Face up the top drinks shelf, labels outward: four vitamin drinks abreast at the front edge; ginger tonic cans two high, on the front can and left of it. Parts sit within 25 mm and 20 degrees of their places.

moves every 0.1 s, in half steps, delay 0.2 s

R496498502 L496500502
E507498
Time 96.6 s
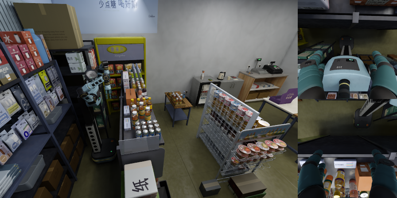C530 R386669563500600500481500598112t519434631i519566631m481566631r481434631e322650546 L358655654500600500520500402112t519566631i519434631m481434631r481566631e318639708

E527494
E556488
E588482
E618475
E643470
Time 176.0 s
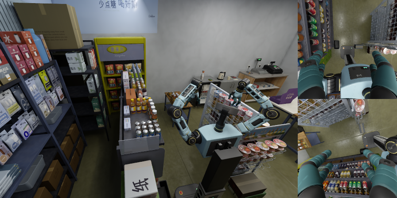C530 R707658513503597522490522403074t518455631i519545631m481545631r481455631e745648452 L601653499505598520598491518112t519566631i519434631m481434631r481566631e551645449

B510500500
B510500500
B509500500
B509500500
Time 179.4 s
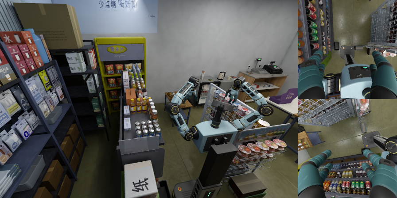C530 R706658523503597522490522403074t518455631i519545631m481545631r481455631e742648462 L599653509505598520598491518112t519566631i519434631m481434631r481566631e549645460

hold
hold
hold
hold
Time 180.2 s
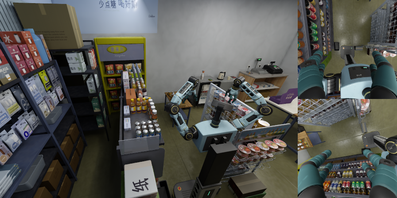C530 R705657525502597522490522403074t518455631i519545631m481545631r481455631e742648464 L599653510505598520598491518112t519566631i519434631m481434631r481566631e549645461

hold
hold
hold
hold
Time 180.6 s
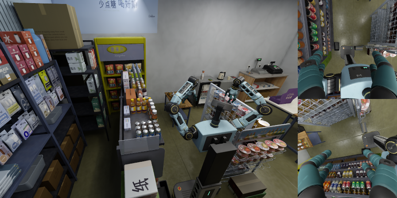C530 R705658525503598522490522403074t518455631i519545631m481545631r481455631e742648464 L599653511505598520598491518112t519566631i519434631m481434631r481566631e549645461

hold
hold
hold
hold
hold
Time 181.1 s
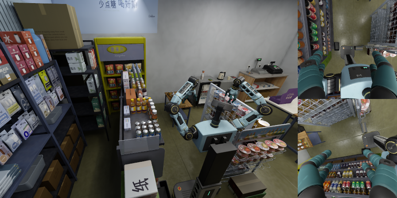C530 R705658525503597522490522403074t518455631i519545631m481545631r481455631e742648464 L599653511505598520598491518112t519566631i519434631m481434631r481566631e549645461

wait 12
L500500497
B499500500
B498500500
B500500500
hold
hold
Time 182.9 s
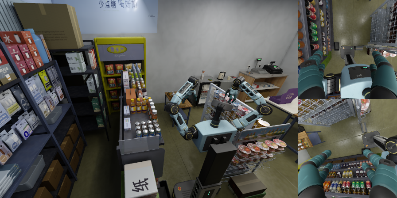C530 R705658525503598522490522403074t518455631i519545631m481545631r481455631e742648464 L599653511505598520598491518112t519566631i519434631m481434631r481566631e549645461

B499500500
R498500501
hold
B498500500
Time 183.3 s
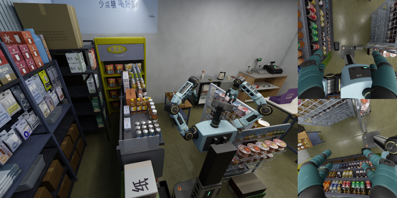C530 R705658525503597522490522403074t518455631i519545631m481545631r481455631e742648464 L599653511505598520598491518112t519566631i519434631m481434631r481566631e549645461

B490500500
B478500500
B465500500
B455500500
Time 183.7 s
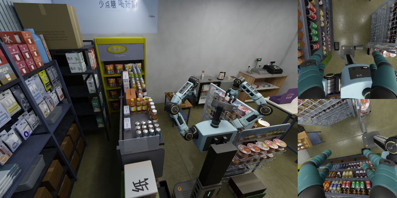C530 R705658525503598522490522403074t518455631i519545631m481545631r481455631e743648462 L599653510505598519598491518112t519566631i519434631m481434631r481566631e549645460

B447501500
B441501500
B437500500
B435500500
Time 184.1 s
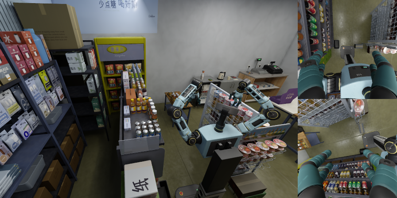C530 R709658507503597522490522403074t518455631i519545631m481545631r481455631e746649445 L603653493505598520598491518112t519566631i519434631m481434631r481566631e552645442

B436500500
B440501500
B446500500
B453500500
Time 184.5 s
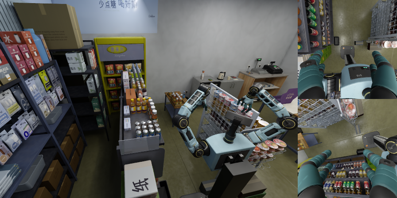C530 R713658481503597522490522403074t518455631i519545631m481545631r481455631e750648420 L607653467505598520598491518112t519566631i519434631m481434631r481566631e557645417

B462500500
B473500500
B485500500
B494501500
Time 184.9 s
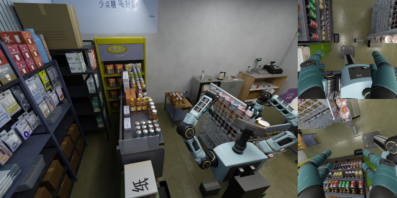C530 R717657460502597523490523403074t518455631i519545631m481545631r481455631e754648401 L611653446505598520598491518112t519566631i519434631m481434631r481566631e561645398

B494506499
B486512497
B477519494
B469525492
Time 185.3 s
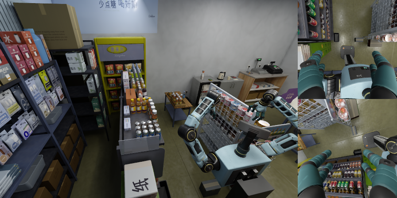C530 R718658457502597522490522403074t518455631i519545631m481545631r481455631e754648396 L612653444505598520598491518112t519566631i519434631m481434631r481566631e561645393

B462530491
B456535490
B451539489
B448542488
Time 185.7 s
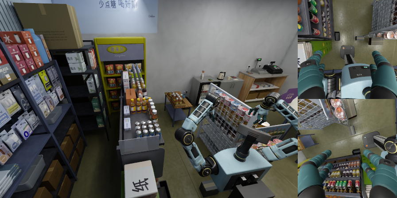C530 R712658443503597522488522403074t518455631i519545631m481545631r481455631e748649380 L606653431506598520598491516112t519566631i519434631m481434631r481566631e554645381

B446544487
B444546487
B443546487
B444545487
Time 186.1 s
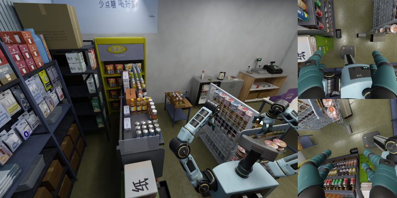C530 R700658415504598522484522404074t518455631i519545631m481545631r481455631e731648347 L593653407506598519599491512112t519566631i519434631m481434631r481566631e538645357

B446544487
B449541488
B454538489
B459533490
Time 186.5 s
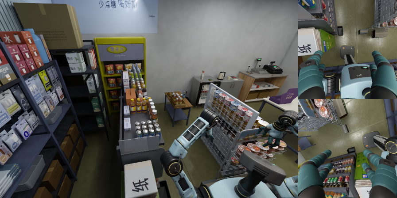C530 R688657389505597522481523404074t518455631i519545631m481545631r481455631e720648326 L581653385507598519599491509112t519566631i519434631m481434631r481566631e527645341

B465528492
B472522494
B480516495
B488510497
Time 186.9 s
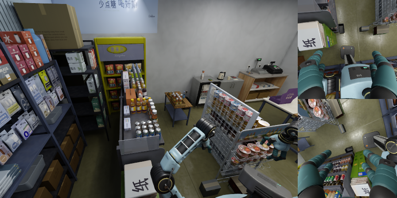C530 R678657369505597522478523405074t518455631i519545631m481545631r481455631e708648304 L571653367508598519599491506112t519566631i519434631m481434631r481566631e516645325

hold
B498504499
B498508497
B495515494
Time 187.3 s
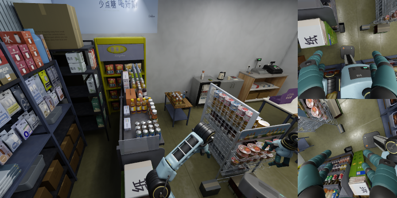C530 R674657361506597522477523405074t518455631i519545631m481545631r481455631e703648297 L567653361508598519599491505112t519566631i519434631m481434631r481566631e511645319

B493521492
B491526490
B490532488
B488537486
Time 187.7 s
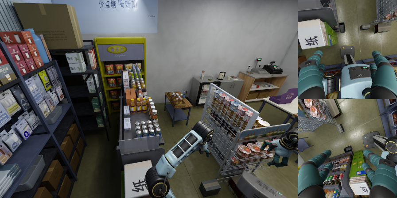C530 R673658361505598521476522405074t518455631i519545631m481545631r481455631e699648294 L566653362508598518600492504112t519566631i519434631m481434631r481566631e507645319

B486542484
B485546482
B484550481
B483554479
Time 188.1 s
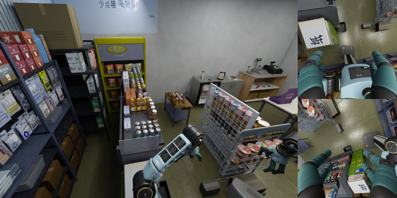C530 R659658351507597521472522407074t518455631i519545631m481545631r481455631e685648285 L552653357509598519600491500112t519566631i519434631m481434631r481566631e494645317

B482558478
B481561477
B480564476
B479566475
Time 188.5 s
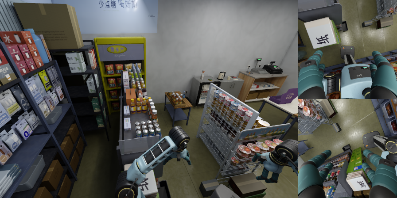C530 R642658341507598521467522408074t518455631i519545631m481545631r481455631e663648272 L536653352510598518599491494112t519566631i519434631m481434631r481566631e474645316

B479568474
B478570473
B478571473
B478571473
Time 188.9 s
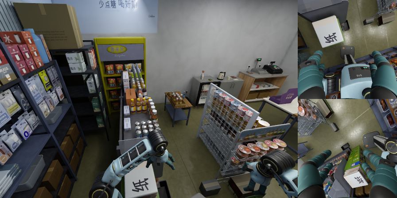C530 R619658328509597520460522411074t518455631i519545631m481545631r481455631e635648259 L514653347511598517599491487112t519566631i519434631m481434631r481566631e451645315

B478571473
B478571473
B478570474
B479568474
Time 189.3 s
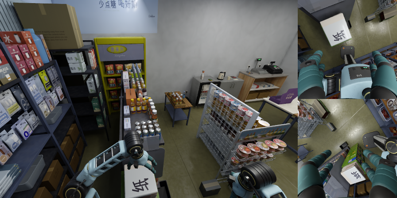C530 R590658315511597520453522415074t518455631i519545631m481545631r481455631e596648243 L487653343512598516597491478112t519566631i519434631m481434631r481566631e418645317

B480566475
B480563476
B481560477
B482557478
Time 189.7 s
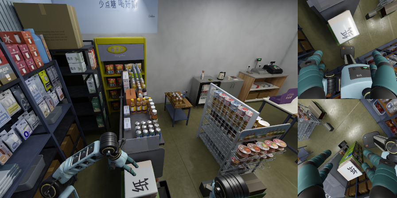C530 R567657307512597519447522418074t518455631i519545631m481545631r481455631e574648236 L466653342514598515596491472112t519566631i519434631m481434631r481566631e400645320

B483554479
B484550481
B485545483
B487541485
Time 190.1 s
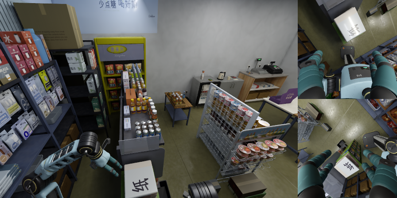C530 R545657301513597518442522421074t518455631i519545631m481545631r481455631e547648230 L446653342515598514594491466112t519566631i519434631m481434631r481566631e379645324

B488536486
B490531488
B492525490
B494519493
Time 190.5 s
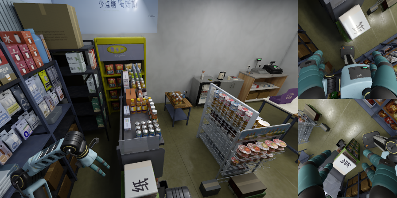C530 R529657298514597517439522424074t518455631i519545631m481545631r481455631e527648226 L432653343515598514592491462112t519566631i519434631m481434631r481566631e364645328

B496513495
B497508497
B499504497
B501506494
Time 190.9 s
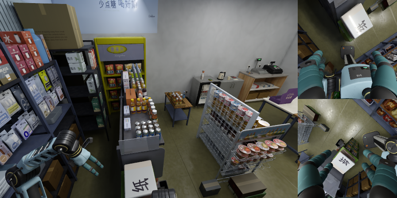C530 R520657296515597517437522425074t518455631i519545631m481545631r481455631e518648225 L425653344516598513591491460112t519566631i519434631m481434631r481566631e356645331

B503513487
B504523478
B505531469
B507538462
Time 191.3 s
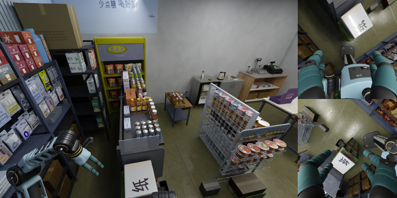C530 R521658295514597517436522427074t518455631i519545631m481545631r481455631e514648224 L426653344515598513590492458112t519566631i519434631m481434631r481566631e355645333

B509545455
B511551449
B512556444
B513559440
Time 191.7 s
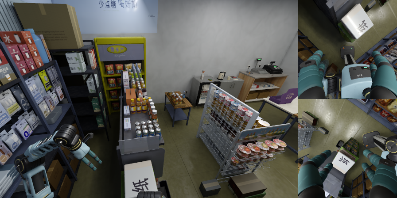C530 R510657294517597515429522434074t518455631i519545631m481545631r481455631e498648224 L420653353517598512586491449112t519566631i519434631m481434631r481566631e350645349

B514562436
B515565434
B515567433
B515567433
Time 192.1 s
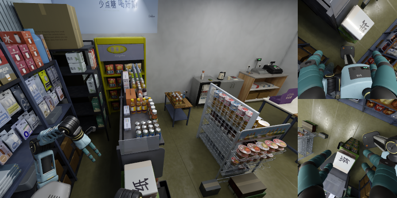C530 R494658294519597512417522449074t518455631i519545631m481545631r481455631e464648229 L417653369519598508574491434112t519566631i519434631m481434631r481566631e347645382

B515565434
B514563436
B513560439
B512556443
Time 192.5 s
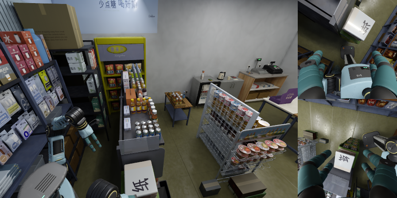C530 R478657298521597508410523463074t518455631i519545631m481545631r481455631e442648236 L415653384520598505562491422112t519566631i519434631m481434631r481566631e348645405

B511550449
B509544455
B507538462
B506531469
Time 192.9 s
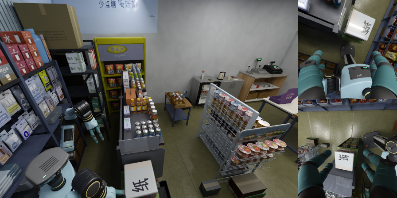C530 R465657303522597505405522478074t518455631i519545631m481545631r481455631e419648248 L417653399520598501549491413112t519566631i519434631m481434631r481566631e354645429

B504523477
B503514486
B501506494
B500503499
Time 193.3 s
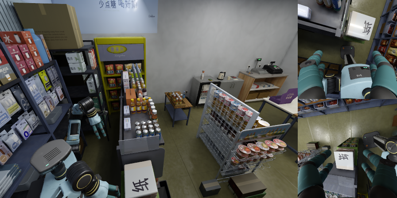C530 R457657308522597502403522487074t518455631i519545631m481545631r481455631e407648256 L418653407520598499540491409112t519566631i519434631m481434631r481566631e359645443

B500505499
B500510498
B500515498
B500520498
